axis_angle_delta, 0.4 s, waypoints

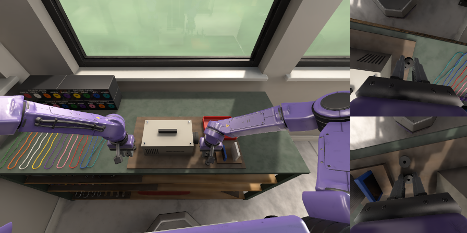R 425 -198 24, 0 0 -100, 10 100 0, 23. L 433 178 96, -1 1 -100, 9 100 1, 23. Base. Head -6 52. Camera 125 -7 726, 62 -6 -78, -10 -100 0

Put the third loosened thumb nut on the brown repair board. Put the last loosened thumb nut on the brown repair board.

right position: 0.1 0.0 0.0; rotation: -0.52 -0.23 -0.82 0.3; gripper: 1.7
left position: 0.0 0.1 -6.4; rotation: -0.33 -0.87 0.37 0.3; gripper: 1.7
head: 0.5 0.0
